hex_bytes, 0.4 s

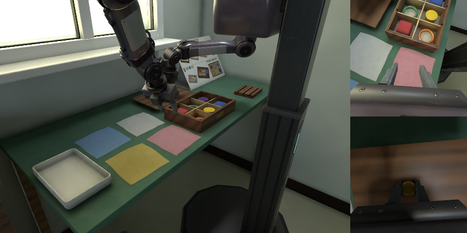R -59 434 1155, -21 96 20, 68 0 73, 29. L -28 353 768, 23 85 47, 90 0 -44, 50. Base. Camera 482, 0 45 89, 100 0 0

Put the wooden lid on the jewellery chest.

87C7F3591800800800FFF8008008008008008008BA800800800
